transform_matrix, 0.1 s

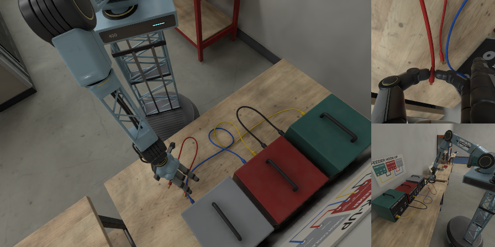R 747 38 983, 16 8 -98, 59 79 16, 8, tips 0 -18 158, 30 103 173, 0 13 160, -30 94 176. Base. Camera 1019 142 1952, -47 1 -88, 22 97 -11
matrix: -0.794 0.587 0.157 0.747 0.603 0.793 0.083 0.038 -0.075 0.160 -0.984 0.983; gripper: 0.008; thumb: 0.000 -0.018 0.158; index: 0.030 0.103 0.173; middle: 0.000 0.013 0.160; ring: -0.030 0.094 0.176
base: 0.000 0.000 0.000

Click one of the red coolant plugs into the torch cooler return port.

matrix: -0.911 0.343 0.230 0.749 0.379 0.916 0.133 0.066 -0.165 0.208 -0.964 0.983; gripper: 0.000; thumb: 0.000 -0.004 0.149; index: 0.030 0.108 0.170; middle: 0.000 -0.009 0.146; ring: -0.030 0.094 0.177
